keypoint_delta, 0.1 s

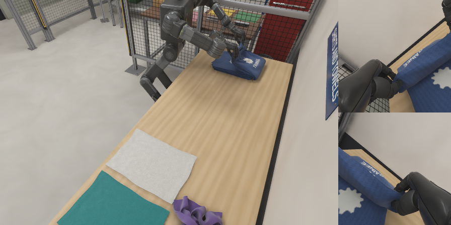R 497 823 1395, 37 91 -16, 84 -41 -35, 2, tips 7 36 123, 22 49 125, 3 55 129, -13 49 123, -27 49 109. L 593 823 1589, 32 92 -24, -74 40 54, 0, tips 27 -46 121, 20 -61 127, 4 -44 123, -13 -47 122, -27 -49 109. Base. Camera 1761, 0 72 69, 100 0 0

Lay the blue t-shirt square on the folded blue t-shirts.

R488514504504498500496502503t514542476i496475486m502479488r500499499l500501500 L487516505502499501503498501t495467478i498531486m502507496l500500500 B500500500
